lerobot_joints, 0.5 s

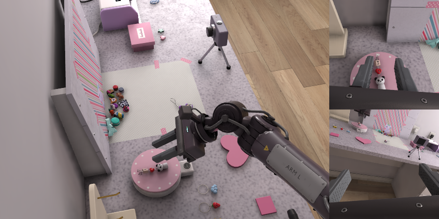R joints -22 18 9 107 -77 13 156, 341 -78 176, 27 95 -14, 88 -19 43, 110. L joints -21 36 13 89 34 -60 -128, 352 689 113, 12 81 -58, 99 -15 0, 33. Torso joints 797. Camera -159 736 871, 64 -9 -76, -19 -98 -4
{"right_j1.pos": -22.1, "right_j2.pos": 18.1, "right_j3.pos": 9.4, "right_j4.pos": 106.8, "right_j5.pos": -77.0, "right_j6.pos": 12.5, "right_j7.pos": 155.6, "right_grip.pos": 100, "left_j1.pos": -20.8, "left_j2.pos": 35.8, "left_j3.pos": 13.5, "left_j4.pos": 88.5, "left_j5.pos": 34.1, "left_j6.pos": -59.9, "left_j7.pos": -128.4, "left_grip.pos": 30, "t1.pos": 796.9}

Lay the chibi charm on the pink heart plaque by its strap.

{"right_j1.pos": -22.1, "right_j2.pos": 18.1, "right_j3.pos": 9.4, "right_j4.pos": 106.8, "right_j5.pos": -77.0, "right_j6.pos": 12.5, "right_j7.pos": 155.6, "right_grip.pos": 100, "left_j1.pos": -18.3, "left_j2.pos": 34.2, "left_j3.pos": 13.6, "left_j4.pos": 89.1, "left_j5.pos": 19.6, "left_j6.pos": -50.8, "left_j7.pos": -129.1, "left_grip.pos": 30, "t1.pos": 797.0}
